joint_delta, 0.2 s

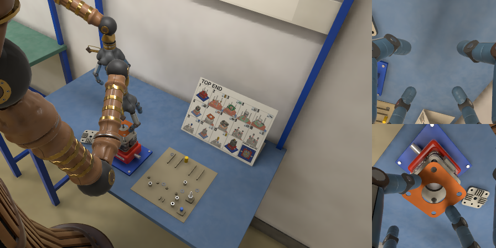R joints 9 15 -58 103 13 -110 -58, 479 83 202, 0 0 -100, -34 94 0, 63, tips 0 -41 177, 127 0 172, 0 42 177, -116 0 177. L joints 62 81 -122 100 73 -60 -49, 599 397 215, 0 0 -100, 6 100 0, 103, tips 0 61 179, 61 0 179, 0 -61 179, -61 0 179. Torso joints 692. Base. Camera 73 -745 1108, 49 52 -69, 78 -62 9

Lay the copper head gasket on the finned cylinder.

R500499500501500500500485t500509497i502500498m500486495r500500500 L500500500500500500500501t500500500i500500500m500500500r500500500 B500500500
